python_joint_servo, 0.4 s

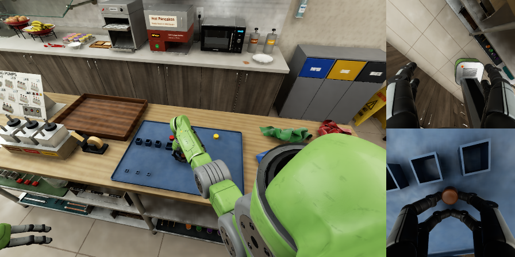R joints 13 11 51 26 146 108 -82, 573 -309 20, 0 0 -100, -82 -57 0, 26, tips 19 -22 146, 18 20 145, -18 6 141, -18 -6 140. L joints 17 -19 88 47 67 -156 140, 470 318 189, 0 0 -100, 0 -100 0, 126, tips 18 74 147, 18 -74 147, -18 -74 147, -18 74 147. Torso joints 820. Base. Head -35 45. Camera 101 -47 789, 58 -41 -71, -57 -82 0
right.servo_j([0.225, 0.199, 0.898, 0.450, 2.545, 1.878, -1.432])
right.gripper.move(0.026)
right.move_thumb(0.019, -0.022, 0.146)
right.move_index(0.018, 0.020, 0.145)
right.move_middle(-0.018, 0.006, 0.141)
right.move_ring(-0.018, -0.006, 0.140)
left.servo_j([0.301, -0.335, 1.541, 0.817, 1.167, -2.722, 2.437])
left.gripper.move(0.126)
left.move_thumb(0.018, 0.074, 0.147)
left.move_index(0.018, -0.074, 0.147)
left.move_middle(-0.018, -0.074, 0.147)
left.move_ring(-0.018, 0.074, 0.147)
torso.move(0.820)
base.move(0.000, 0.000, 0.000)
head.move(-0.611, 0.785)

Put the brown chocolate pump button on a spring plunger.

right.servo_j([0.226, 0.178, 0.955, 0.454, 2.517, 1.934, -1.461])
right.gripper.move(0.010)
right.move_thumb(0.019, 0.002, 0.136)
right.move_index(0.018, -0.011, 0.131)
right.move_middle(-0.018, -0.010, 0.133)
right.move_ring(-0.018, 0.010, 0.133)
left.servo_j([0.301, -0.336, 1.542, 0.818, 1.167, -2.722, 2.436])
